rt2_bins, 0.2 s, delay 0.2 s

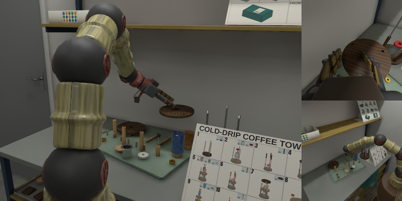R 780 -124 1046, 40 -71 -58, -89 -44 -7, 75. Base. Camera -361 -225 1397, 94 17 -28, 19 -98 2

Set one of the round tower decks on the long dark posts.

0 112 102 151 129 129 135 127 128 128 128
